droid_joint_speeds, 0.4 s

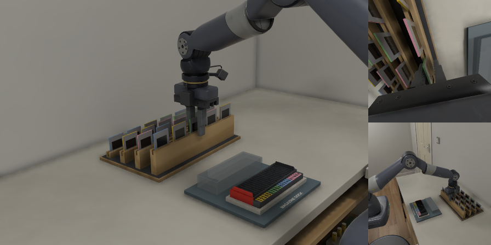R joints 1 66 45 0 69 77, 686 -13 77, 0 0 -100, -98 -20 0, 22. Torso joints 540. Base. Camera -107 641 458, 75 -58 -33, -62 -78 -3

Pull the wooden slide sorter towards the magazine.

[0.04, -0.30, 0.62, 0.00, -0.30, -0.04, 0.81, 0.000, 0.000, 0.000, 0.000]
